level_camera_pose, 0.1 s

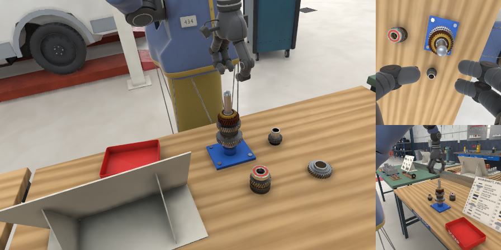R 86 328 680, 2 100 -1, -39 1 92, 49, tips 0 -36 160, 15 36 161, -15 35 161. Base. Camera 631, -8 58 81, 99 13 0
R522582420502600499461501592049t500500500i500500500m500500500 B500500500

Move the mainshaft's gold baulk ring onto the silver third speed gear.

R517592419501600499461501592049i500500501
